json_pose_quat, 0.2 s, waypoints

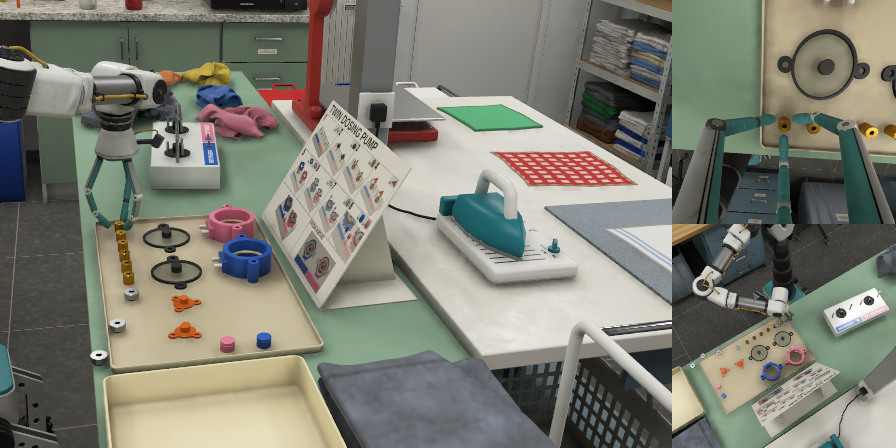R 370 -308 27, -1 0 -100, -55 -84 0, 32, tips 0 -22 199, 19 11 200, -20 11 200. Base. Camera 61 -1924 752, 41 82 -40, 91 -42 7
{"arm": {"position": [0.370, -0.308, 0.027], "rotation": [0.000, -0.959, 0.285, 0.004], "gripper": 0.032, "thumb": [0.000, -0.022, 0.199], "index": [0.019, 0.011, 0.200], "middle": [-0.020, 0.011, 0.200]}, "base": [0.000, 0.000, 0.000]}

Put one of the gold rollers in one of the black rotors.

{"arm": {"position": [0.370, -0.308, 0.022], "rotation": [0.001, -0.958, 0.285, 0.003], "thumb": [0.000, -0.021, 0.199], "middle": [-0.019, 0.011, 0.200]}}
